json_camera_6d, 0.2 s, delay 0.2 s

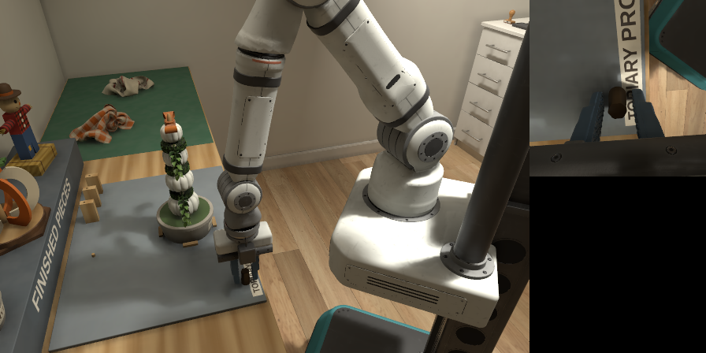R -41 210 839, 2 83 55, 97 -16 20, 29. Base. Camera 668, -2 -83 -55
{"arm": {"position": [-0.041, 0.210, 0.839], "rotation": [-0.254, -0.529, 0.810, 0.967, -0.158, 0.199], "gripper": 0.029}, "base": [0.000, 0.000, 0.000]}

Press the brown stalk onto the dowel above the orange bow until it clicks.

{"arm": {"position": [-0.041, 0.212, 0.839], "rotation": [-0.253, -0.528, 0.811, 0.967, -0.156, 0.200], "gripper": 0.029}, "base": [0.000, 0.000, 0.000]}
